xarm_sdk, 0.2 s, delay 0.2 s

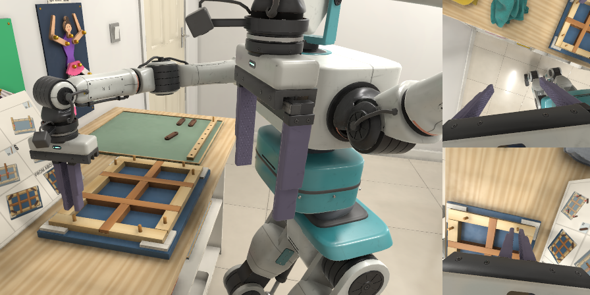R 595 -37 86, 0 0 -100, 92 -40 0, 14. L 300 322 313, 0 0 -100, 0 -100 0, 128. Base. Camera 467 687 537, -26 -87 -41, -96 28 3
right.set_servo_cartesian([594.8, -37.4, 85.5, -180.0, -0.2, 66.7])
right.set_gripper_position(91)
left.set_servo_cartesian([300.4, 322.5, 312.9, 180.0, -0.1, 0.1])
left.set_gripper_position(850)
base.move(0.0, 0.0, 0.0)

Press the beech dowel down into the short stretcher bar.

right.set_servo_cartesian([589.2, -35.2, 69.8, -179.9, -0.1, 66.7])
left.set_servo_cartesian([300.4, 322.3, 312.9, 180.0, -0.1, 0.1])
